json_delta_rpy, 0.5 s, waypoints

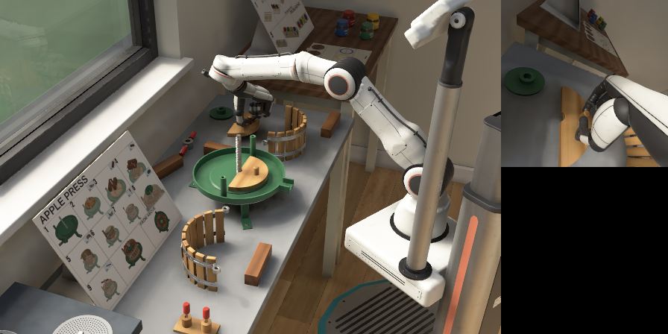R 732 120 41, 0 0 -100, 13 -99 0, 2, tips 25 49 154, 26 81 156, 9 64 89, -15 60 79, -31 59 72. Base. Camera -811 1271 1148, 67 -50 -56, -60 -80 0

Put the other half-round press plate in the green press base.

{"arm": {"position": {"x": -2.4, "y": 1.7, "z": 10.7}, "rotation": {"roll": 0.0, "pitch": 0.1, "yaw": 4.0}, "grip": 0.00, "thumb": {"thumb_x": 0.9, "thumb_y": 8.4, "thumb_z": -3.7}, "index": {"index_x": 2.0, "index_y": -8.8, "index_z": -4.2}, "middle": {"middle_x": 0.0, "middle_y": 0.0, "middle_z": -0.1}, "ring": {"ring_x": -0.3, "ring_y": 0.4, "ring_z": -0.4}, "little": {"little_x": 1.1, "little_y": -0.2, "little_z": 0.7}}, "base": {"forward": -0.2, "left": 0.1, "turn_left": 0.0}}
